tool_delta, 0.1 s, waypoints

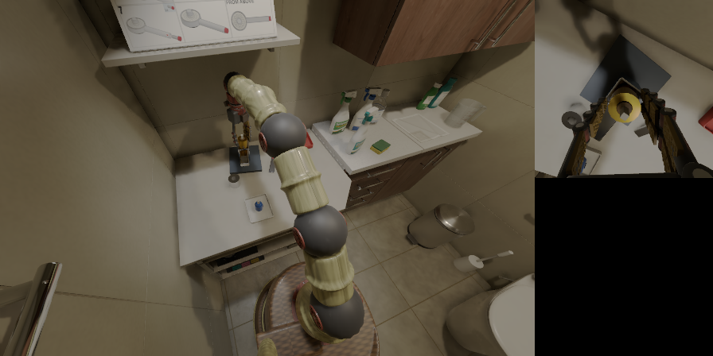R -127 602 714, 0 100 0, 68 0 73, 59. Base. Camera 756, 0 79 61, 100 0 0

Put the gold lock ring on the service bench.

R500500499499501524478 B500500500
